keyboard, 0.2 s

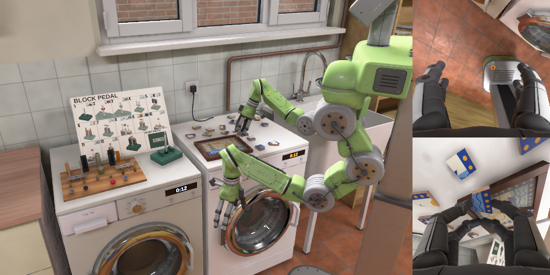R 166 691 1513, -38 93 -3, -6 -6 -100, 30, tips 18 -22 146, 18 24 147, -18 6 141, -18 -8 141. L 84 793 966, 0 100 0, 55 0 83, 126, tips 18 74 147, 18 -74 147, -18 -74 147, -18 74 147. Base. Camera 1603, 0 43 90, 100 1 0

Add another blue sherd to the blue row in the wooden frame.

R> a22 f2 s55 k1 q6 x15 ring 0 0 1
